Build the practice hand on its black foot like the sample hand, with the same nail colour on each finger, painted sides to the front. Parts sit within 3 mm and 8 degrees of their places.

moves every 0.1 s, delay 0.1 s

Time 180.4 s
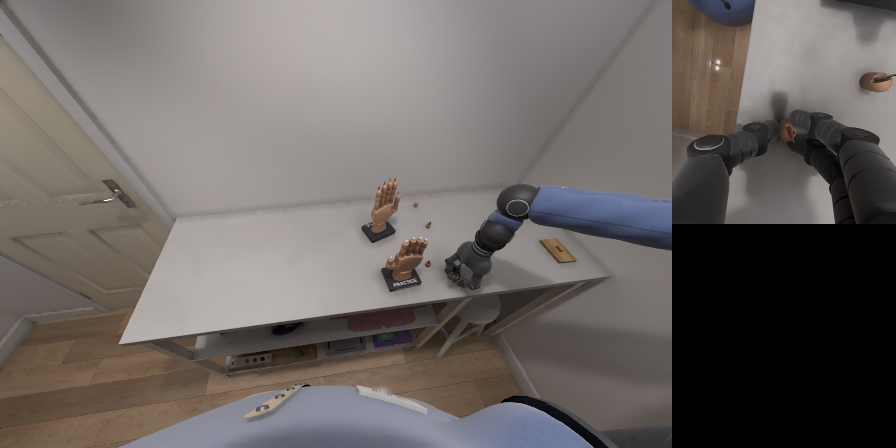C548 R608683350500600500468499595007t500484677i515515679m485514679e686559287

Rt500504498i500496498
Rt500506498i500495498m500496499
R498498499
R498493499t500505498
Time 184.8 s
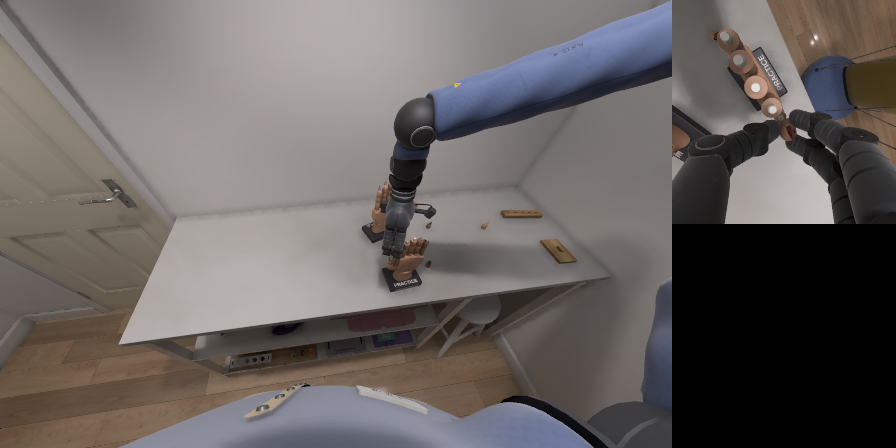C548 R542637350503599486465488407006t500485677i515515678m485513678e634504340

R500512499505498501500
R499509499
R499504499501500500500
R499501499
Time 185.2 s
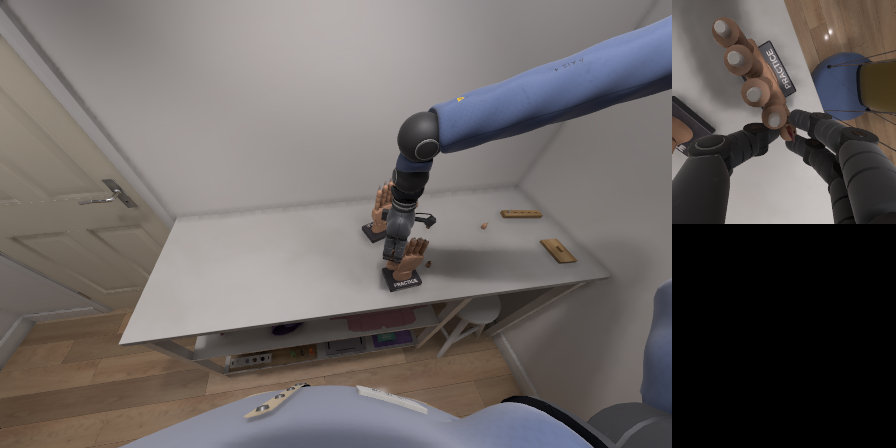C548 R542642350502600492468493406006t500485677i515515678m485513678e635507341

R499501499
R499501499
R499501499
R499501499
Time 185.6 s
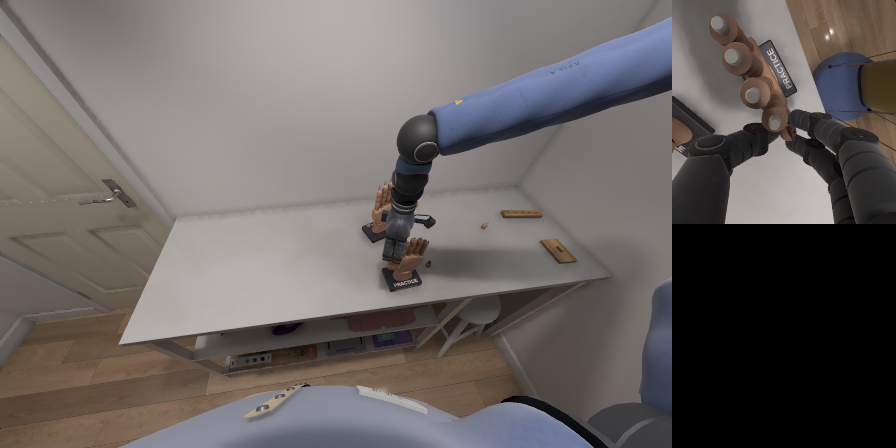C548 R542643350503600492468493405006t500485677i515515678m485513678e635508342

R499502499
hold
hold
hold
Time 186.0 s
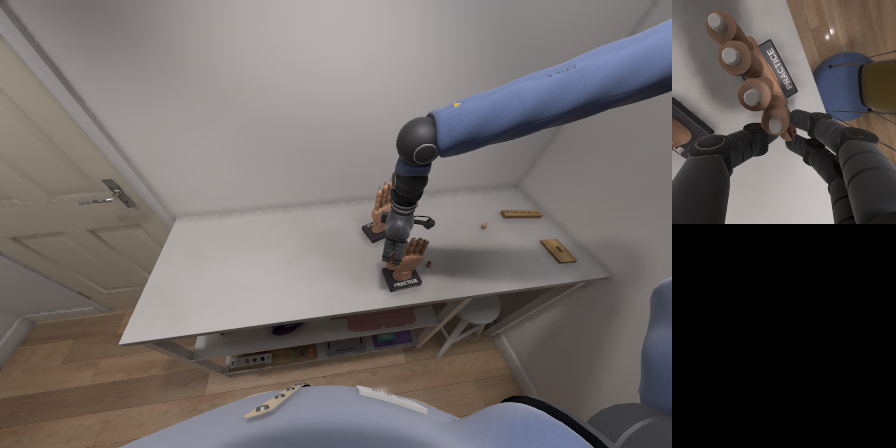C548 R542644350502600492468493405006t500485677i515515678m485513678e635508342

hold
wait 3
R499500497503500501500
R499501496506500503500e511503492
R499501497i500497499m500499500
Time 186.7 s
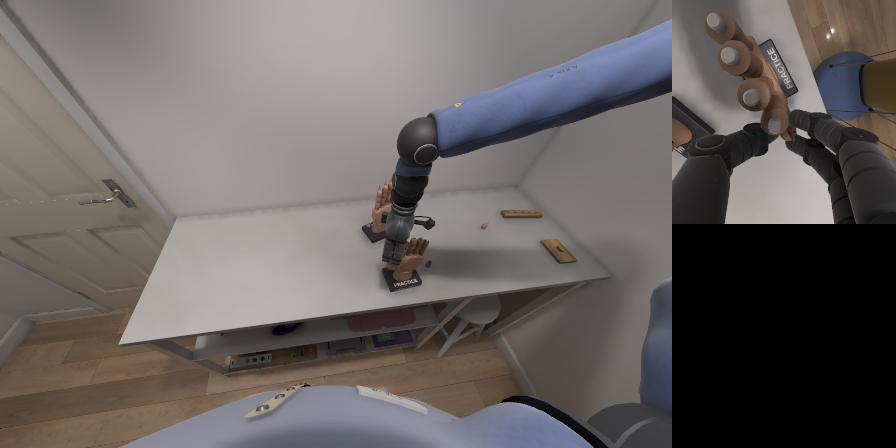C548 R542644350501600495468496405006t500485677i515515678m485513678e637509340

R499500498502500501500t500503499
Rt500502499
R498500500i500498499
Rt500501500i500499500m500499500
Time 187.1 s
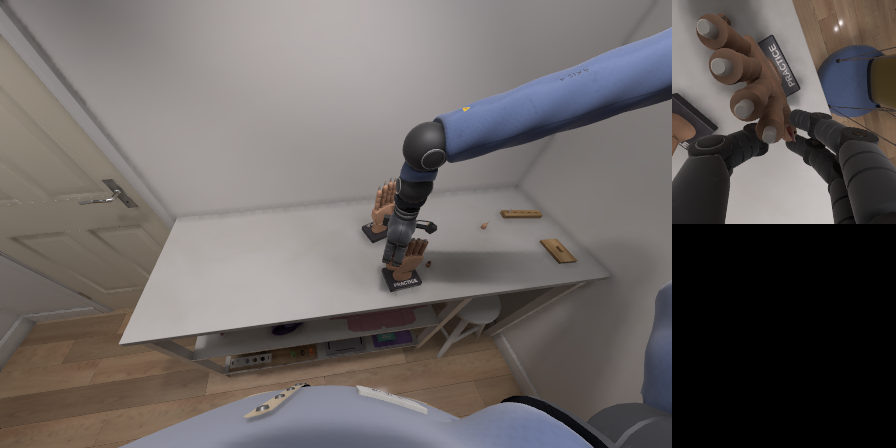C548 R542645350500600498468498405006t500485677i515515678m485513678e637509340

R499500499t500499500i500501500m500501500
Rt500498500i500502500m500502500
Rt500496500i500504500m500504500
Rt500495500i500505500m500505500
